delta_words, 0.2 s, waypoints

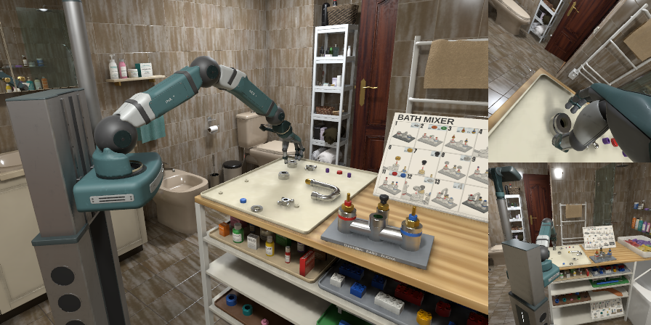R 193 440 1356, 0 100 0, 79 0 62, 55, tips 15 12 124, 24 81 125, 6 82 125. Base. Camera 1359, -1 31 95, 100 4 0

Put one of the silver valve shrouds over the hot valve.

R down 13 tipaway 0 close 1t500500500i500500500m500500500 B500500500
